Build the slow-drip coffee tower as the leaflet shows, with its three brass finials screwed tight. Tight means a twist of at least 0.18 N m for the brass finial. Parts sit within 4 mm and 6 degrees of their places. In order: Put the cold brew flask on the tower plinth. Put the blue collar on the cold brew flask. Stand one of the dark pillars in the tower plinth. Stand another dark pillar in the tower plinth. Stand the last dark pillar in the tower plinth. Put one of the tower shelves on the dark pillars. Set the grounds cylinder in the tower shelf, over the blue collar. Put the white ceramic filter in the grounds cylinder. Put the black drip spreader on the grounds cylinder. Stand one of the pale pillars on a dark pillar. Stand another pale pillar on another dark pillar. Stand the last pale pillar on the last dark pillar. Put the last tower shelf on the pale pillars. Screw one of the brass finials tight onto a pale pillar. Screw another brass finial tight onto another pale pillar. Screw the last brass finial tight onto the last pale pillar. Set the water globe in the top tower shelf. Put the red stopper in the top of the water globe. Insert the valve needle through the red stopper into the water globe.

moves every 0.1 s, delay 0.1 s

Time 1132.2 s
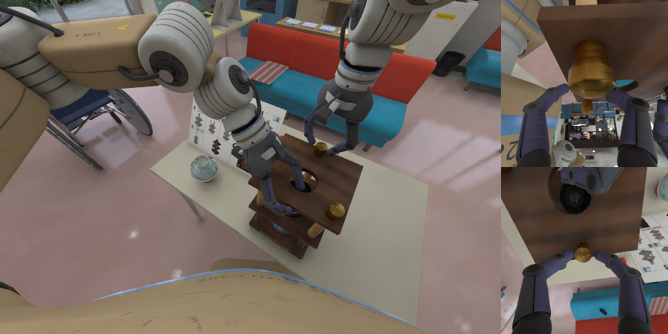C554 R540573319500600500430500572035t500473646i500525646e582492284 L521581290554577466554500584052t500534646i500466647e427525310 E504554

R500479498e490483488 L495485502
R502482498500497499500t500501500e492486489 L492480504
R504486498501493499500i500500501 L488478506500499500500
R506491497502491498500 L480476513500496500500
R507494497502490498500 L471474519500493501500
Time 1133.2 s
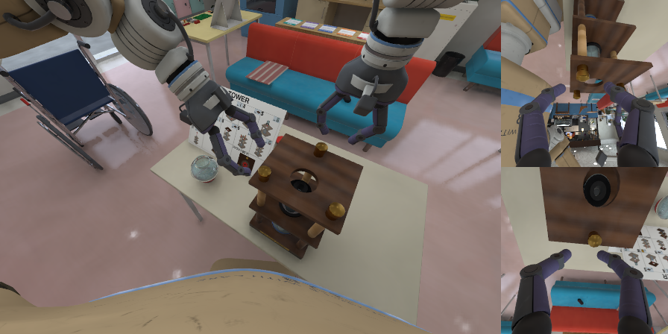C554 R546564318504600507411500546040t500471646i500528647e583482275 L497567307559577478535500594060t500539646i500462646e406518305 E504554

R519501493506475498500 L459534531500482502500e465518487
R520502493506475498500 L459539531500481502500
R519503492506475499500 L460540531500481502500
R520504492506475499500 L460542532501480502500
R521503492507474500500 L461541532501479502500
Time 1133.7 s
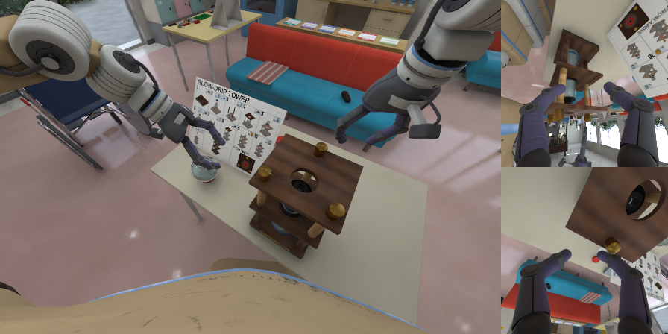C554 R556565315500598519400499504040t500471646i500528647e596482268 L476586324561579497503501600060t500539646i500462646e388528297 E504554

R522503492507474501500 L460541532500478503500
R522504492506475501500e539520485 L461541532500478503500
R522505493506475501500 L464541531500479502500
R522506494506475502500e539530484 L467539530501480502500
R521507493506477503500e537533484 L474536525501483502500
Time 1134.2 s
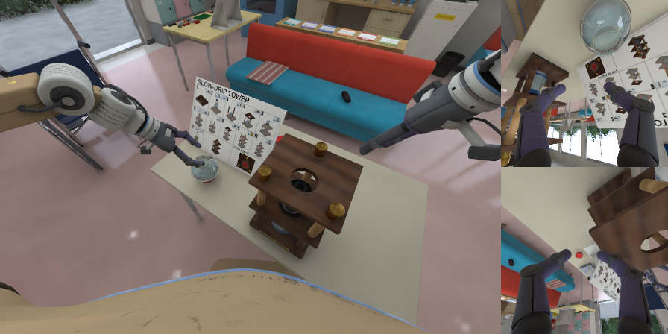C554 R566568312487595528409500459040t500471646i500528647e616490259 L456608341555581519467501594060t500539646i500462646e379539291 E504554

R520509494505478503500 L482531519501487501500
R518509495504480502500 L493523511500492500500
R516511496504481502500 L499516506
R515515497504480503500 L502507502501499500500
R517520497504477505500e518536489 L501502500
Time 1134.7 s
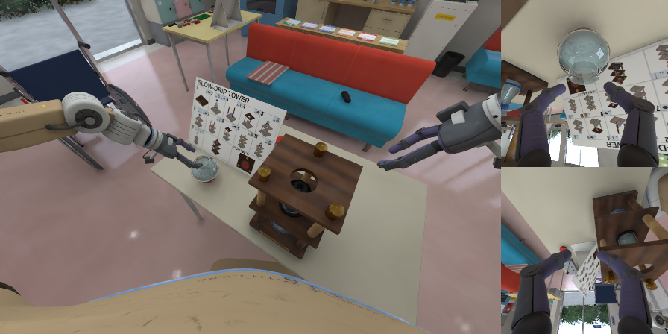C554 R575573310471592528430500428040t500471646i500528647e631505251 L449622349550582527452501588060t500539646i500462646e379546290 E504554

R519525497504476505500
R519528498504475506500
R518530499503475506500
R518531499503475506500e502518507
R517529499503477505500e500516512
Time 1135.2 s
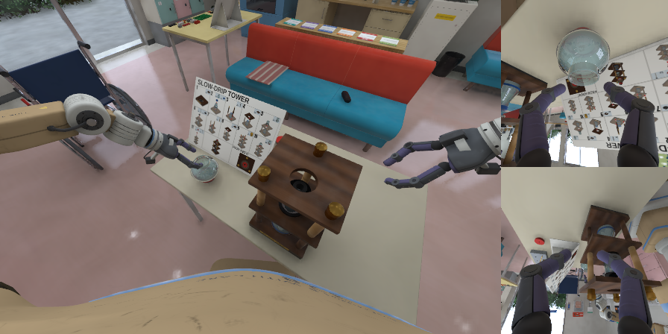C554 R584588309452586515467498406040t500471646i500528647e638521246 L450622349550582528452500588060t500539646i500462646e379547290 E504554

R515526499502480505500
R511519499501485503500
R507512499501490502500
R503505499501495501500
hold
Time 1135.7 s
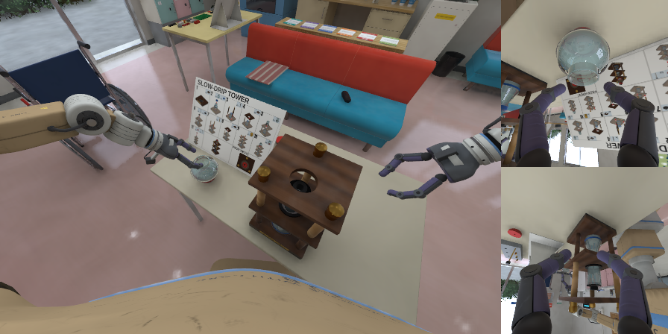C554 R590599309443582502495499400040t500471646i500528647e637526252 L450622349550582528452500588060t500539646i500462646e379547290 E504554

hold
hold
L503509500t500508500i500492500
L506518502
L506521503
L504517502
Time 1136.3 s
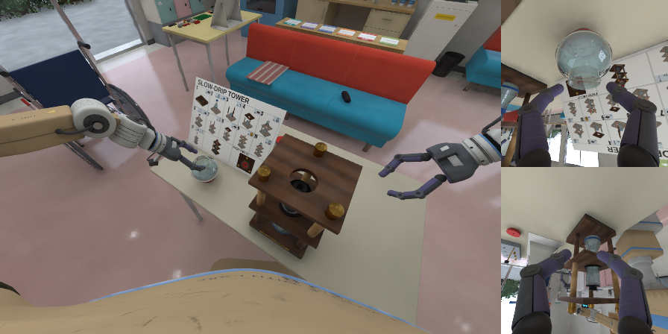C554 R590599309443582502495500400040t500471646i500528647e637526253 L451626350550582527452500588071t500545646i500457647e381549291 E504554

L502509500
hold
hold
L499499499
Lt500495500i500505500
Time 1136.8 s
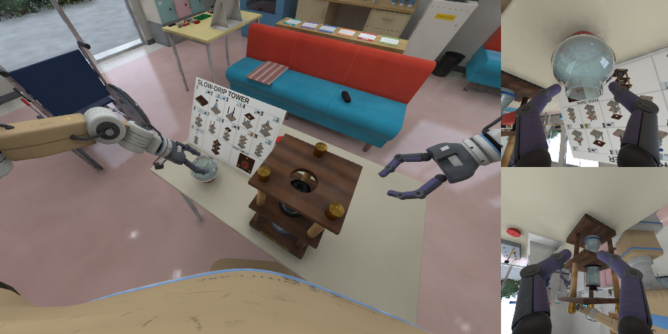C554 R590599309443582502495500400040t500471646i500528647e637526253 L452631350550582528452500588075t500547646i500455646e383552292 E504554

hold
Lt500495500i500505500
Lt500495500i500505500
Lt500495500i500505500
Lt500495500i500505500
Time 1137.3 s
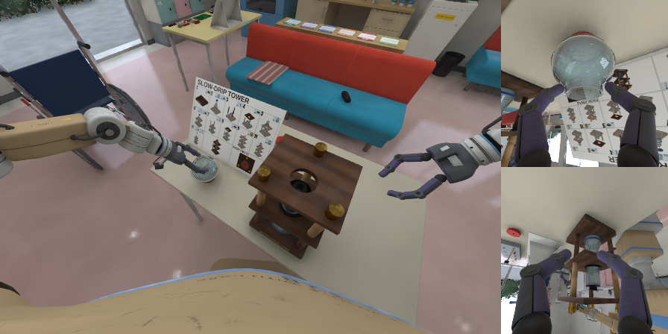C554 R590599309443582502495500400040t500471646i500528647e637526253 L452631350550582528452500588062t500540646i500461646e383552292 E504554

Lt500495500i500505500
Lt500495500i500500501
Lt500499500i500502500
Lt500495499i500510499
Li500511498
Lt500495499
Lt500495499
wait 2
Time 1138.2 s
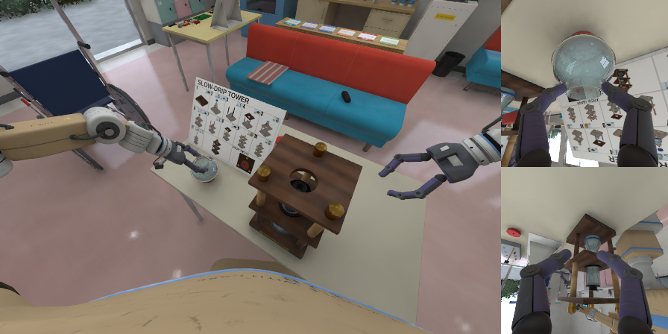C554 R590599309443582502495500400040t500471646i500528647e637526253 L452631350551582527452501588054t500534646i500463646e383552292 E504554

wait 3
L500491499
L501483499
L505472498t500493499i500509499
L511466494500501500500t500492499i500511499e501482505
L519455491500503500500t500491498i500512498
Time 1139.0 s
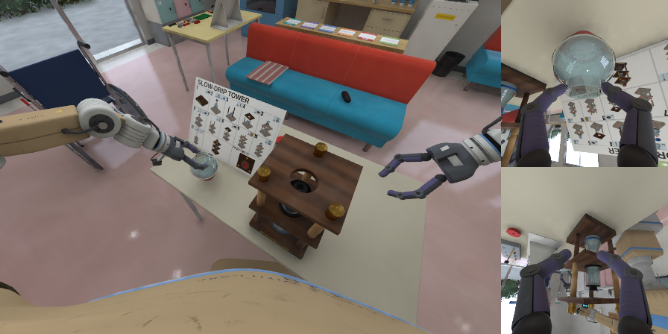C554 R590599309443582502495500400040t500471646i500528647e637526252 L454623350550582528452500588053t500534646i500465646e382549292 E504554

L526449489500504500500t500491498i500514497
L531444487500505500500t500489498i500516497
L533444485499506501500i500518496
L534442484499506500500t500488498i500519496
L534442484500506500500
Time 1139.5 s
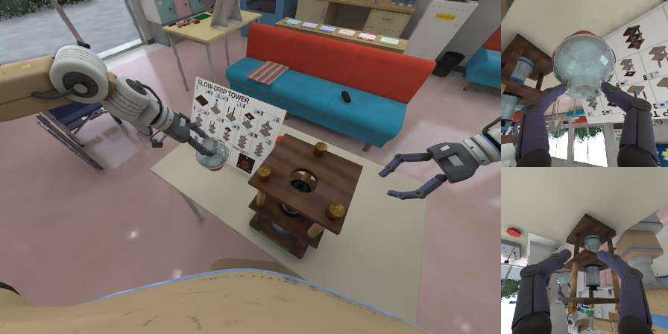C554 R590599309443582502495500400040t500471646i500528647e637526252 L468597344552582523459500591052t500533646i500465647e385537296 E504554

L533443484500506500500t500486497i500521495e524466511
L533443483500507500500t500485496i500523494e527463509
L533444482499507500500
L533444481499507500500t500484496i500525494
L534445480500508500500t500483496i500527493
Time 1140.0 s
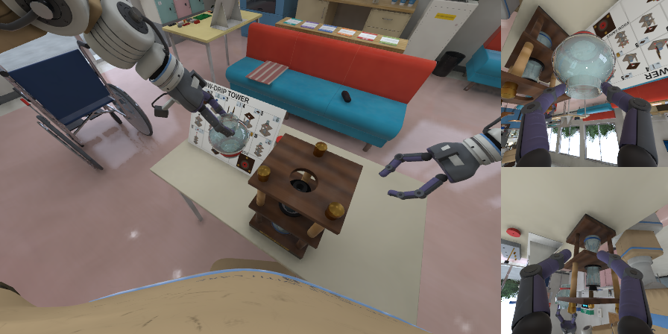C554 R590599309443582502495500400040t500471646i500528647e637525252 L485568336554582518469500595051t500533646i500465647e397519301 E504554

L534448479500508500500t500482495i500528492
L537451476500509499500t500481495i500529492
L539458472500509499500i500531491
L541469467500509499500t500480494i500532490
L545478462500510499500t500479494i500533490
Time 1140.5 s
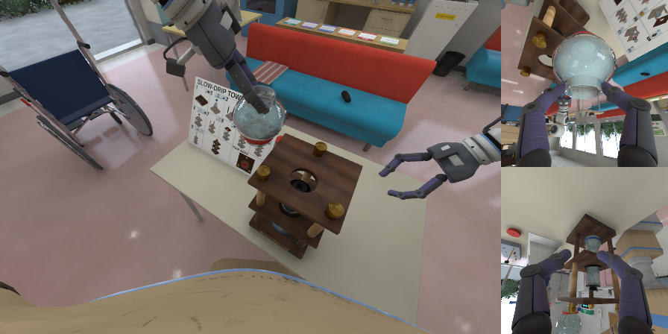C554 R590599309443582502495500400040t500471646i500528647e636525252 L505545323556582509484500599051t500532646i500465647e414503301 E504554

L543491458500510499500t500478493i500534489
L538500457500510500500t500477493i500535488
L530507461500508500500
L522511470500506499500
L511513483e508506503
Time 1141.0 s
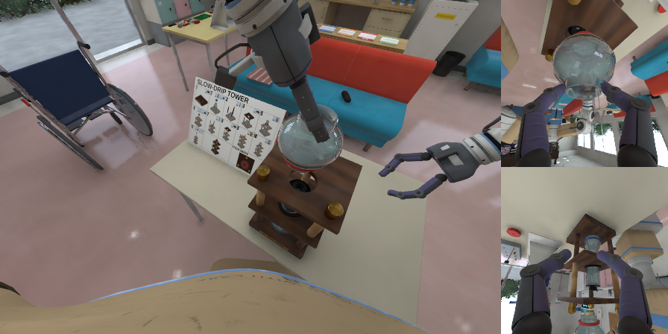C554 R590599309443582502495500400040t500471646i500528647e636525253 L525544304556583500499500600050t500532646i500465647e431498300 E504554

L503512491500502499500
L499506497
hold
hold
hold
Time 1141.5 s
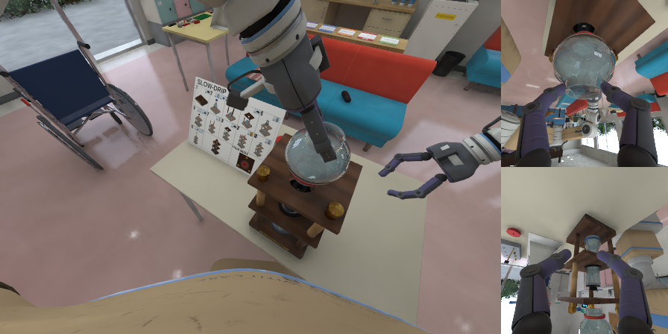C554 R590599309443582502495500400040t500471646i500528647e636525253 L527548300557582499502500600050t500532646i500465647e434500301 E504554

L497504500
L495509500499500500500
L496511500498500500500
L498509500
L499509499
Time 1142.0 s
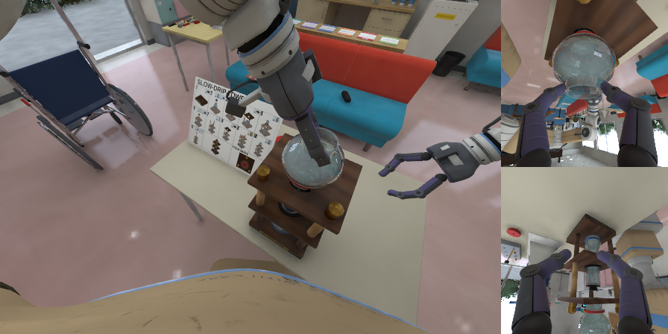C554 R590599309443582502495500400040t500471646i500528647e636525253 L526552301557582497502502600050t500532646i500465647e433503303 E504554

L498508498
hold
L498500499
hold
hold
L499504499
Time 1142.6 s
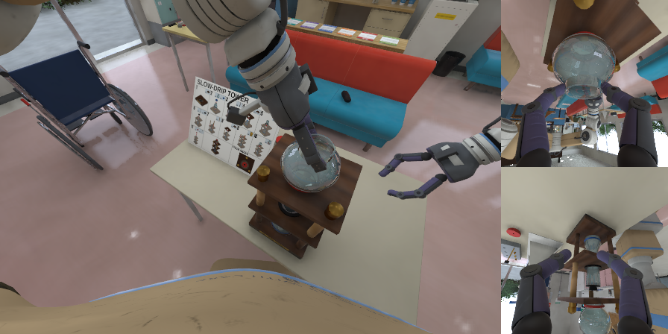C554 R590599309443582502495500400040t500471646i500528647e636525253 L526555301557582497502502600050t500532646i500465647e432505304 E504554

L499509498
L499507498
hold
hold
Lt500482495i500528492
L498499499t500494499i500510499
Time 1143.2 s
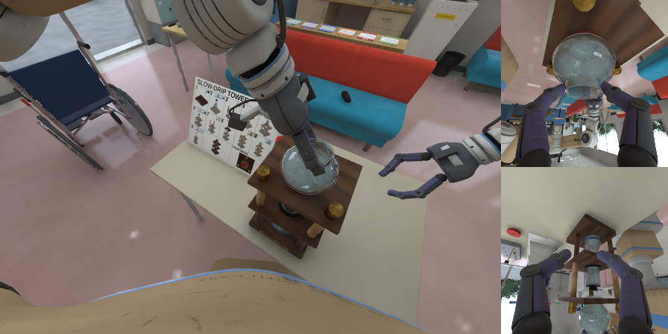C554 R590599309443582502495500400040t500471646i500528647e636525253 L527558301557582497502502600050t500532646i500465647e432507305 E504554

Lt500501500i500499500
Lt500503500i500497500
L499499498501500500500t500505500i500495500
L498497498t500516500i500485500
L496491499501500500500i500488500
